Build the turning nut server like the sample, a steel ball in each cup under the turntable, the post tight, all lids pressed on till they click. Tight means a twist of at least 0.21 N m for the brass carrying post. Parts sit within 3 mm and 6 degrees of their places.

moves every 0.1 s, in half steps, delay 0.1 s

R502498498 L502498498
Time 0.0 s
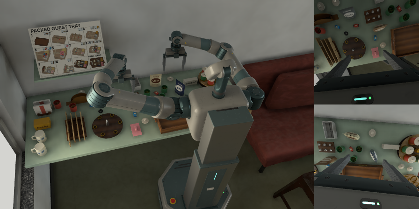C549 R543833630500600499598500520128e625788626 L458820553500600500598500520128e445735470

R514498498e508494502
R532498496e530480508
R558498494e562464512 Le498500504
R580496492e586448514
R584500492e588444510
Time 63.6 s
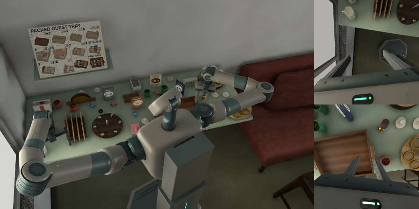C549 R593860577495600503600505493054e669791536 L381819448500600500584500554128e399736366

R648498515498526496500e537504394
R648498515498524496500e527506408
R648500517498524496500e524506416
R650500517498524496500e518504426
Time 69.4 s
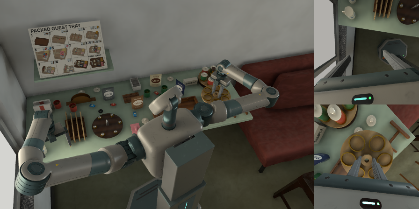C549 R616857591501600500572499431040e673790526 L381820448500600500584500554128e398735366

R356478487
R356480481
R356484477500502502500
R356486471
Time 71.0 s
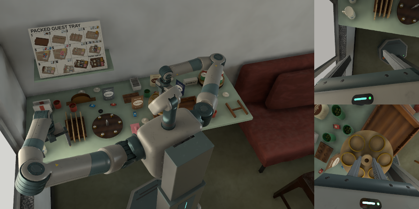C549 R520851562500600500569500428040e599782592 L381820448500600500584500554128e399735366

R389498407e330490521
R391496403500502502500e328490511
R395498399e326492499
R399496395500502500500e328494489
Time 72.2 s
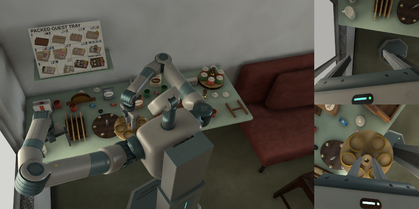C549 R470851509501600501566500425040e516779579 L381820447500600500584500554128e399735366

R464518436
R484526466
R494526486
R502526498
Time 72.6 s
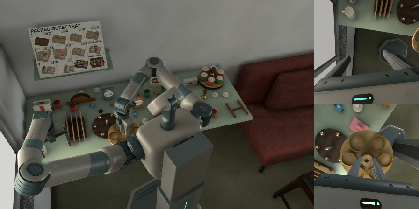C549 R465855501500600500566500425040e508780573 L381820447500600500584500554128e399735366

R504522500
R502516500
R502508498
hold
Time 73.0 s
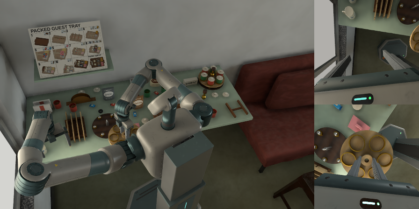C549 R465859501500600500566500425040e507783573 L381820448500600500584500554128e399735366

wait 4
R504498500
R506498500
hold
hold
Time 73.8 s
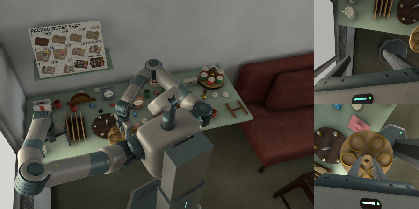C549 R465859500500600500566500425040e507784573 L381820448500600500584500554128e399735366

hold
hold
R488496516
R472496534
R448496560
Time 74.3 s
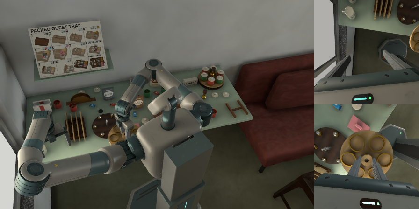C549 R465859501500600500566500425040e508784573 L381820448500600500584500554128e399735366

R430496580
R419496594
R413496600
R411498602
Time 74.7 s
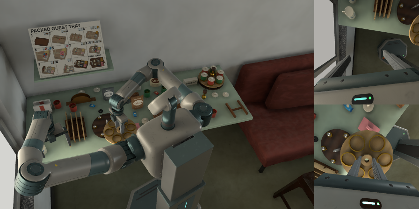C549 R454859513501600499566499425040e511784576 L381820448500600500584500554128e399735366

R411498602
R415496598
R420498590
R440506568
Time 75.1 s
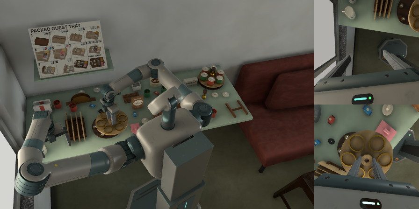C549 R437859532501600499566499425040e510786575 L381820448500600500584500554128e399735366

R460516546
R482520524
R494518510
R500516502
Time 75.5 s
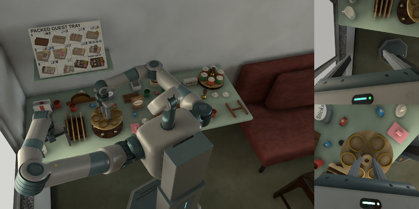C549 R431862540500600499566499425040e508787574 L381820448500600500584500554128e399735366

R502516498
R502516498
R502514498
R502510498
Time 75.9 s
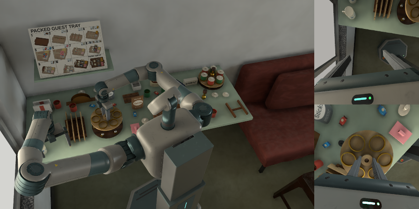C549 R430865540500600500566500425040e508789574 L381820448500600500584500554128e399735366

hold
R502500500
hold
hold
R502500498502502500500
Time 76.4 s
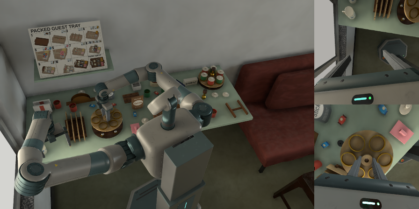C549 R430867540500600500566500425040e508791574 L381820448500600500584500554128e399735366

R502504498502508500500
R502508496
R502510498500506500500
R502510498
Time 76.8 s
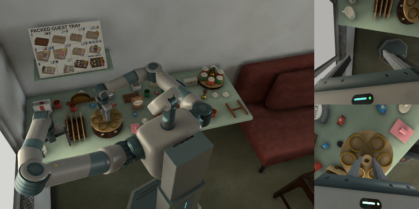C549 R430868540500600500563500423040e508791574 L381820448500600500584500554128e399735366

R502512500
R504512500
R504512500
R504510500
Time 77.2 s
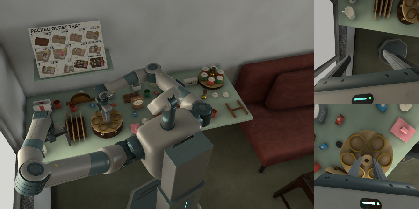C549 R430871540500600500563500422040e507793573 L381820448500600500584500554128e399735366

R502510498
R502510498
R502512498
R502512500
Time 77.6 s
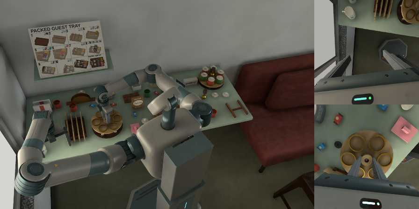C549 R430873540500600500563500422040e507794573 L381820448500600500584500554128e399735366

R502512500
R502510500
R504510500
R504512500
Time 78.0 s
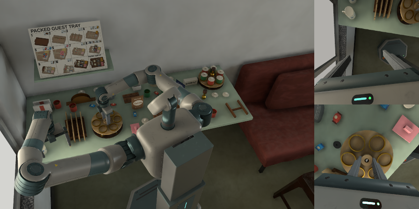C549 R430875540500600500563500422040e507796573 L381820448500600500584500554128e399735366

R504512500
R502512500
R502510500
R502510498
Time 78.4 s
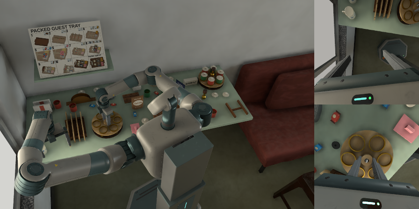C549 R430878540500600500563500422040e507798573 L381820448500600500584500554128e399735366

R502510498
hold
R502496500
hold
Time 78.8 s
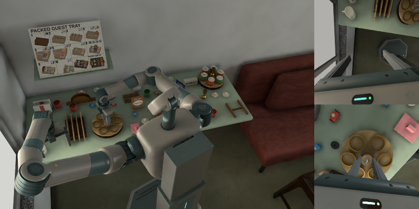C549 R430879540500600500563500422040e507798573 L381820447500600500584500554128e399735366

hold
hold
hold
hold
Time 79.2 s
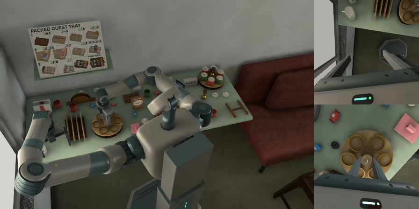C549 R430879540500600500563500422040e507798573 L381820448500600500584500554128e399735366

R502498500500500500514
hold
hold
hold
R502476498
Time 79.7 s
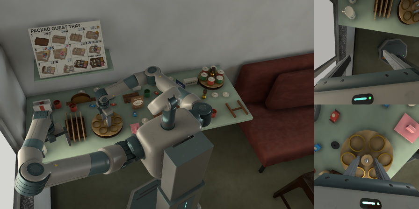C549 R430879540501600500563500422054e507798573 L381820448500600500584500554128e399735366

R502454502500498502500
R494430520504490500500
R486426544506480498492
R472436570510468496500
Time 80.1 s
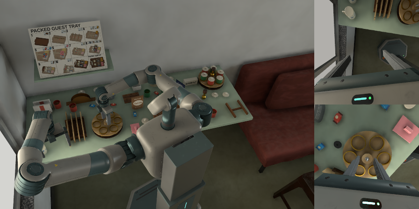C549 R430873541500600500564500423054e507795573 L381820448500600500584500554128e399735366

R464454586512460494500
R459476596512456492500
R459492600514454492500
R457506602514454490500
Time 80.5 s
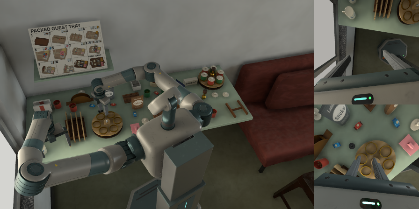C549 R424865554503600506578502438046e504788571 L381820448500600500584500554128e399735366

R459520598514456492500
R466542580512464492500
R476560558508474494500
R488560534506484498500
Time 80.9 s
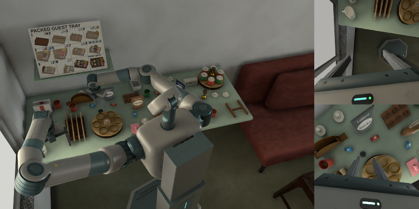C549 R416869572506599514592500461046e496791564 L381820448500600500584500554128e399735366

R496546516
R500526504
R502512500
hold
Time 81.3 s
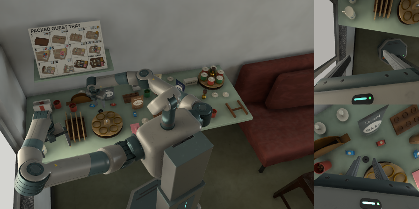C549 R415877575506599516594500466046e495795562 L381820448500600500584500554128e399735366

hold
hold
hold
R500516496500492500500
R498536494500484500500
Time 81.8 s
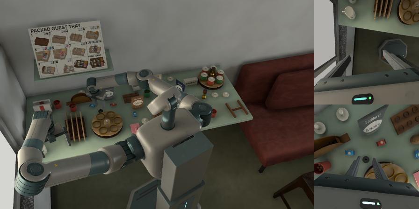C549 R415877575506598516594500466046e495795562 L381820448500600500584500554128e399735366

R498554494500480500500
R498556496500480500500
R500542500
R502526498
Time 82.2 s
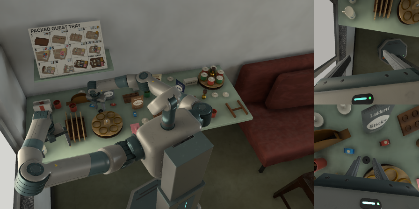C549 R414885574504598517597500475046e495800561 L381820448500600500584500554128e399735366

hold
hold
hold
R502498500500500500480
